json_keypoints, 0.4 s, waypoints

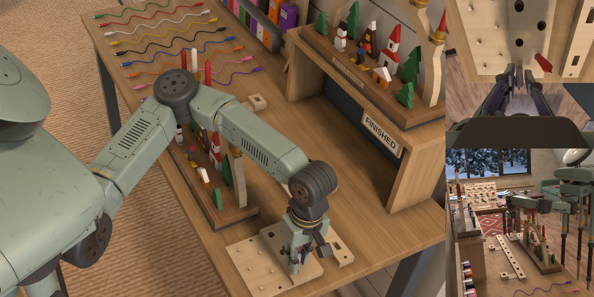R 564 -296 65, 0 0 -100, 92 -38 0, 19. Base. Camera -19 -601 1004, 54 49 -69, 68 -74 1
{"arm": {"points": [564.5, -296.0, 185.2, 546.2, -288.0, 65.3, 582.2, -303.0, 65.1]}, "base": [0.0, 0.0, 0.000]}

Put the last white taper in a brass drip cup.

{"arm": {"points": [563.6, -295.1, 170.2, 554.8, -291.5, 50.2, 573.3, -299.2, 50.3]}}
